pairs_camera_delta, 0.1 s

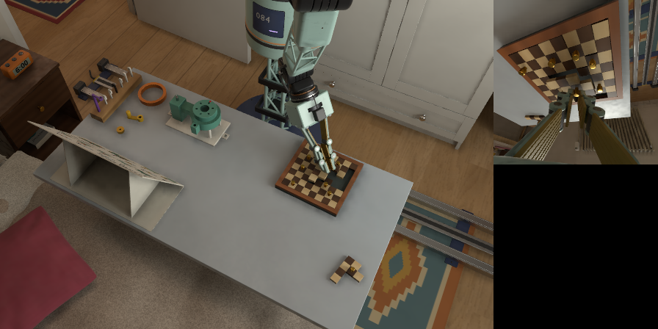R 261 -1 1542, 34 86 37, 84 -46 29, 11. Camera 1350, -1 -56 -83

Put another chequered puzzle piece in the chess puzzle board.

position x=-1 y=+3 z=+5 rotation rx=+0.1 ry=-0.1 rz=+0.2 grip=-11
